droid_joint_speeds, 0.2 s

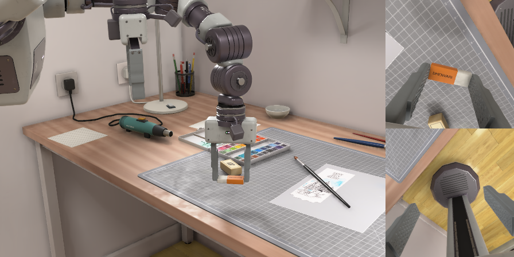R joints 123 9 -93 136 -67 24 -139, 308 -19 295, 0 0 -100, 0 -100 0, 104. L joints 90 9 -115 84 -61 5 55, 509 29 53, -3 -8 -100, -94 35 0, 60. Torso joints 715. Camera 258 -948 511, 16 93 -32, 98 -18 -3

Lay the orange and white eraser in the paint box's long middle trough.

[-0.02, 0.00, -0.01, 0.02, 0.00, -0.03, 0.01, 0.00, 0.04, 0.37, -0.12, -0.16, 0.10, 0.11, 0.14, 0.46, 0.008]
